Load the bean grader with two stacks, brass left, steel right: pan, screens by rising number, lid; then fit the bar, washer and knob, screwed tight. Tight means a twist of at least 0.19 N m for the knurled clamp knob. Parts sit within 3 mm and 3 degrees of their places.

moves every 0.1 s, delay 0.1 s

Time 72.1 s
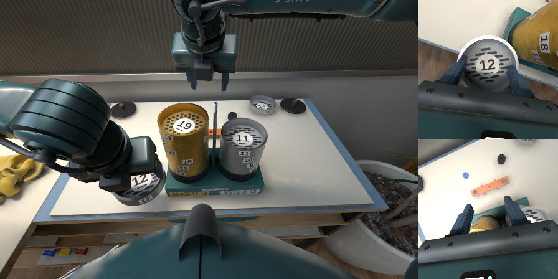C547 R508555354505589545599499489060e579506311 L472574301495596529598499519078e403515298 E498547

R532519536501497500500 L546477485499494500500
R533523534501497500500 L549479492500494500500
R533524532502498500500 L551482501500494500500
R533526532502498500500 L551485512500495500500
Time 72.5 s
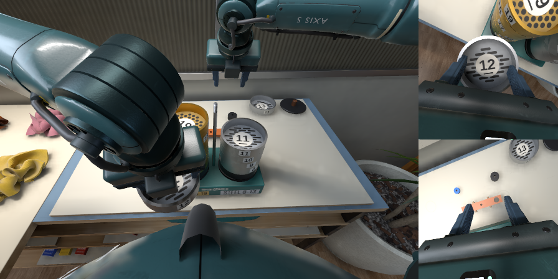C547 R522564370504589546600499493060e588514310 L492565296492596528596500528078e429505307 E498547

R532527531501497500500 L548488521500495500500
R532528531501497500500 L545492529500495499500
R531528532501498500500 L543496534500496499500
R530527533501498501500 L539500537500496499500
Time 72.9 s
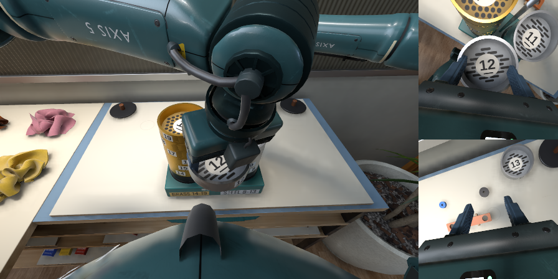C547 R537577384502588548600499497060e593523310 L512560306489596527593500536078e447504308 E498547

R530527534501498501500 L534502537500497499500
R530526534501498500500 L524504531501498499500
R528526534501497500500 L515504522501499500500
R527525533 L507503512
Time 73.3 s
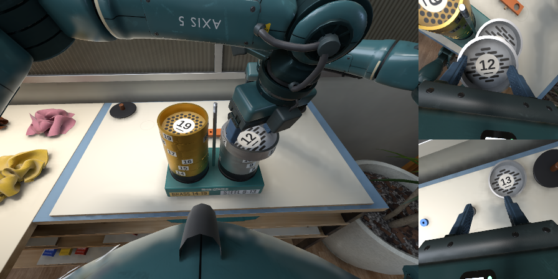C547 R550589398500588548600500500060e593531311 L525561319488596526592500540078e457507308 E498547

R526524530502498500500
R519518523
R513512516
R505505508
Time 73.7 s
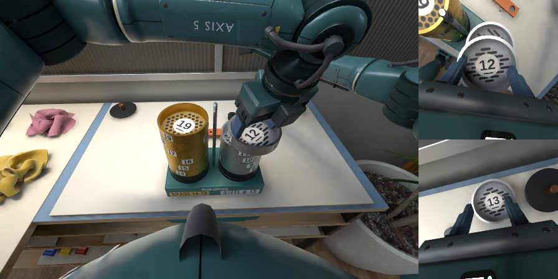C547 R561598410499587549600499503060e587538313 L526562321488596526592500540078e458507309 E498547

hold
hold
hold
hold
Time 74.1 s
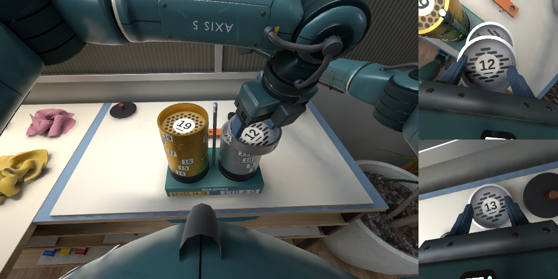C547 R561599411499587550600499503060e587539314 L526562321488596526592500540078e458507309 E498547

R500507500 L497500509
R500515500500499501500 L494502517
R500520500 L493505518
R500520500 L495507513
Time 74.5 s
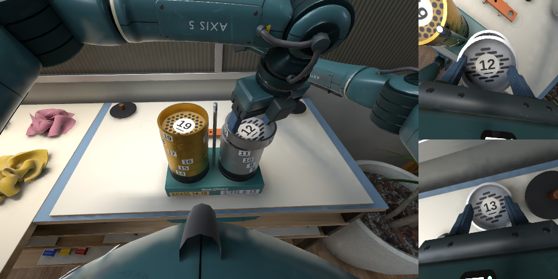C547 R562604411498587550600500504060e586542313 L524563327488596526592500540078e456509309 E498547

R500516500 L498508506
R500512500500500500521 L499508502
R500507500 L499506500
L500503500
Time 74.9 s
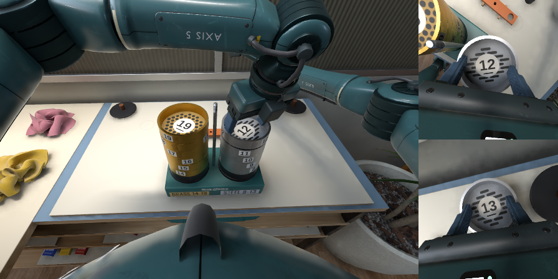C547 R561610411498587550600500504074e585545314 L523566328488596526592500540078e455510310 E498547

hold
hold
R500501500 L500499500500500500490
L500499500500500500490
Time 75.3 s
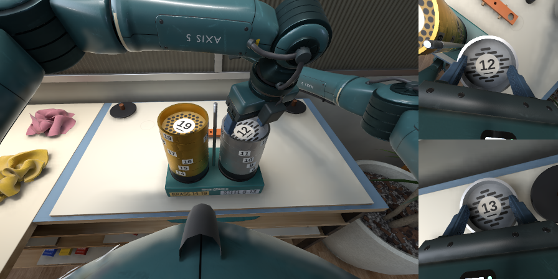C547 R561610411498587550600500504076e585545314 L524567328488596526592500540073e455511310 E498547

L500500500500499500487
hold
L500500500500500500500
L500500500
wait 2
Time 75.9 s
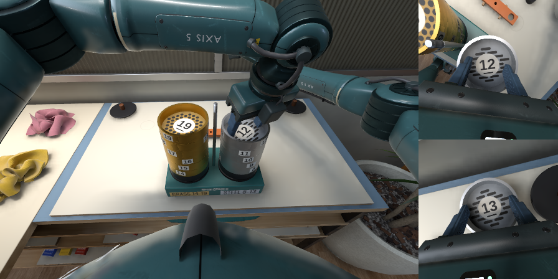C547 R561610411498587550600500504076e585545314 L524566328488596526591500540060e455511310 E498547

L500492500
R500500500 L500484501500500500476
R500493499 L498481507500501500500
R500483498 L496483515
